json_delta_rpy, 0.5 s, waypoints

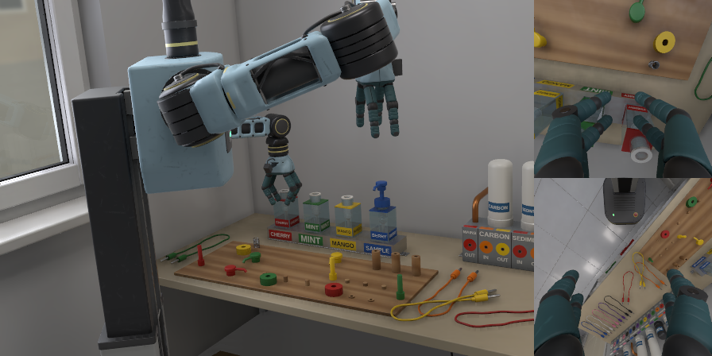R 411 -18 1257, 0 0 -100, 0 100 0, 112, tips 19 -66 131, 19 66 131, -19 66 131, -19 -66 131. L 268 615 950, 1 0 -100, -86 51 -1, 30, tips 19 23 131, 19 -23 131, -19 -23 131, -19 23 131. Base. Camera 112 -1282 1482, 6 97 -24, 99 -8 -8

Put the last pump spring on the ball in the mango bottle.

{"right": {"position": {"x": 0.5, "y": 0.2, "z": -0.2}, "rotation": {"roll": -0.1, "pitch": 0.0, "yaw": 0.0}}, "left": {"position": {"x": -79.2, "y": 8.7, "z": -84.2}, "rotation": {"roll": -0.1, "pitch": 0.7, "yaw": -4.0}, "grip": 0.26, "thumb": {"thumb_x": 0.0, "thumb_y": -0.5, "thumb_z": -0.5}, "index": {"index_x": 0.0, "index_y": -0.1, "index_z": -0.1}, "middle": {"middle_x": 0.0, "middle_y": -0.1, "middle_z": -0.1}, "ring": {"ring_x": 0.0, "ring_y": 0.6, "ring_z": 0.0}}, "base": {"forward": -0.1, "left": 0.1, "turn_left": 0.0}}
